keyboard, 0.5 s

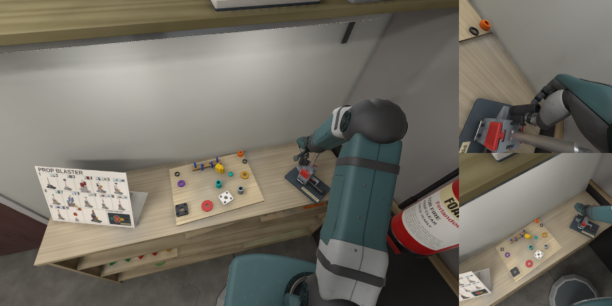R 356 747 591, 32 95 0, -16 5 99, 11, tips 14 29 124, 15 65 126, 7 45 63. Base. Head 11 51. Camera 927, 0 78 63, 100 0 0

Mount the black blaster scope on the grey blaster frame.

> d1 f3 s1 e1 x11 thumb 0 -2 1 middle 0 -1 2
